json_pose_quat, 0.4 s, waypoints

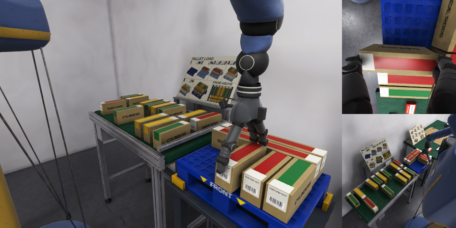R 186 -865 90, 0 1 -100, 89 -46 0, 152, tips 0 -99 172, 15 98 173, -15 97 174. Base. Camera -343 -879 372, 87 39 -30, 41 -91 -2
{"arm": {"position": [0.186, -0.865, 0.090], "rotation": [0.003, -0.853, -0.521, 0.000], "gripper": 0.152, "thumb": [0.000, -0.099, 0.172], "index": [0.015, 0.098, 0.173], "middle": [-0.015, 0.097, 0.174]}, "base": [0.000, 0.000, 0.000]}

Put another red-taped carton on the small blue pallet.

{"arm": {"position": [0.182, -0.868, 0.071], "rotation": [0.000, -0.853, -0.522, -0.001], "thumb": [0.000, -0.068, 0.182], "index": [0.015, 0.076, 0.181], "middle": [-0.015, 0.067, 0.183]}}
